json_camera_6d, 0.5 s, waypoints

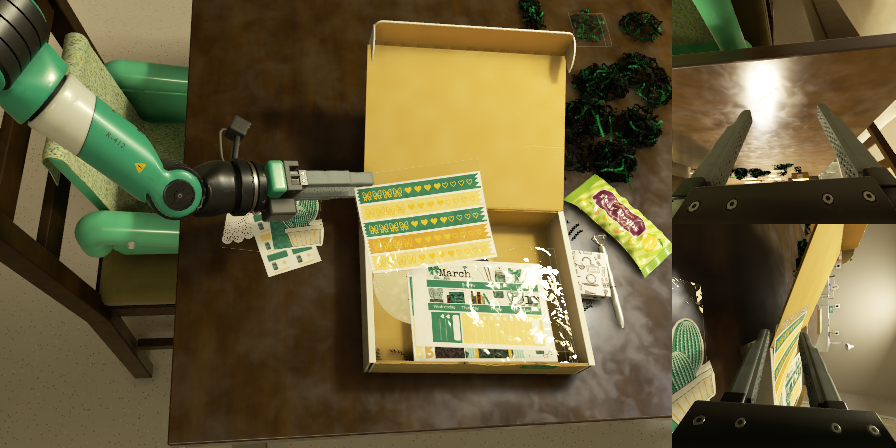R 26 -51 809, 88 -4 47, 44 -29 -85, 36. L -206 -432 991, 45 38 81, -7 -89 45, 80. Camera 1514, 10 -46 -88
{"right": {"position": [0.026, -0.051, 0.809], "rotation": [-0.173, -0.957, 0.233, 0.441, -0.287, -0.850], "gripper": 0.036}, "left": {"position": [-0.206, -0.432, 0.991], "rotation": [-0.890, 0.259, 0.376, -0.069, -0.890, 0.450], "gripper": 0.080}}

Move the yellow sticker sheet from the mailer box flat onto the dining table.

{"right": {"position": [0.026, -0.051, 0.809], "rotation": [-0.173, -0.957, 0.233, 0.441, -0.287, -0.850], "gripper": 0.000}, "left": {"position": [-0.206, -0.432, 0.991], "rotation": [-0.890, 0.259, 0.376, -0.069, -0.890, 0.450], "gripper": 0.080}}
